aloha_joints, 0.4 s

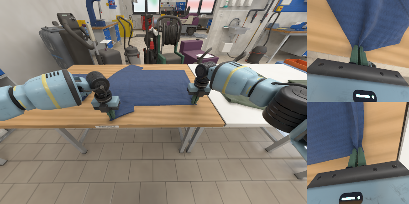R joints 121 23 -97 49 94 -83 26, 683 -250 14, 1 0 -100, -1 -100 0, 4. L joints 122 38 -97 89 -90 83 -129, 571 218 14, 1 0 -100, 1 -100 0, 4. Torso joints 347. Base. Head 0 42. Camera 217 0 434, 74 0 -67, 0 -100 0
[2.131, 0.671, -1.700, 1.559, -1.564, 1.444, -2.246, 0.03, 2.106, 0.402, -1.696, 0.851, 1.644, -1.455, 0.452, 0.04, 0.347, 0.000, 0.000, 0.000, -0.001, 0.733]

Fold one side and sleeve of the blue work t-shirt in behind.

[2.142, 0.686, -1.699, 1.596, -1.562, 1.460, -2.224, 0.03, 2.114, 0.434, -1.691, 0.916, 1.645, -1.465, 0.482, 0.02, 0.347, 0.000, 0.000, 0.000, -0.002, 0.734]
